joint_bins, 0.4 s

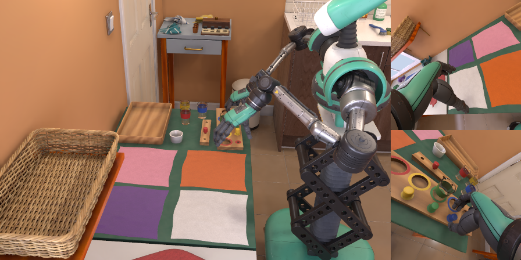R joints 56 74 -83 130 20 -63 74, 413 -236 834, 4 -9 -100, 100 1 4, 38, tips 15 20 124, 24 73 125, 6 73 125, -10 40 66, -21 39 59. L joints 27 77 -11 135 55 -89 61, 426 305 1034, 0 0 -100, -95 -30 0, 96, tips 15 12 123, 21 -106 124, 4 -106 125, -13 -107 122, -28 -104 102. Torso joints 276. Base. Camera 437 1499 1782, 8 -85 -52, -99 -10 1

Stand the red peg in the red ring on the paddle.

144 133 144 141 162 113 113 101 128 128 128 128 128 128 128 128 128 128 128 128 128 128 128 128 127 128 128 128 128 128 255 128 128 128 128 128 128 128 128 128 128 128 128 128 128 128 128 128 128 128
